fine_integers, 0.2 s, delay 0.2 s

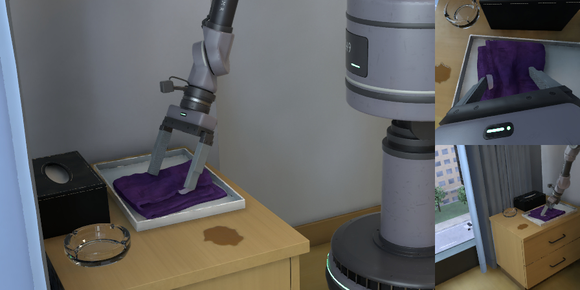R 609 158 575, 41 28 -87, 56 -83 0, 110. Camera 701 1574 1136, -13 -93 -33, -99 15 -5
60879,15768,57476,-27722,-8537,-7317,10968

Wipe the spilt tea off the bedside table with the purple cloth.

60949,15785,55890,-27725,-8448,-7409,10968
